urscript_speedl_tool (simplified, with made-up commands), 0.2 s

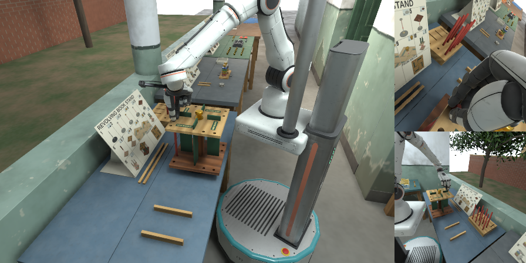R -111 533 935, -4 100 3, 5 -3 100, 0, tips 21 57 176, 34 77 178, 8 77 177, -14 61 80, -31 60 72. Base. Camera 816, -1 55 84, 100 1 0

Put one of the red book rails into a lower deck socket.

speedl(in_tool([0.000, 0.000, 0.000, 0.00, 0.00, 0.00]), a=5)
rq_move(244)
set_thumb([-0.005, -0.069, 0.009])
set_index([0.006, 0.052, 0.002])
set_middle([0.003, 0.048, 0.006])
set_ring([0.002, -0.006, 0.027])
set_little([0.002, -0.010, 0.026])
set_base([0.000, 0.000, 0.00])
